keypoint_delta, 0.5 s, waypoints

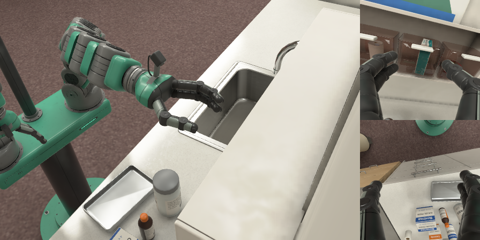R -486 704 585, 0 100 0, 65 0 76, 126, tips 0 -75 146, 12 74 147, -12 74 147. L 23 445 453, 82 8 -56, -55 -16 -82, 74, tips 0 46 145, 12 -45 146, -12 -45 146. Camera 1865, -3 71 70, 100 5 0

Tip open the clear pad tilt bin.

R500500500 L550508451506500504502500507t500500500i500500500m500500500
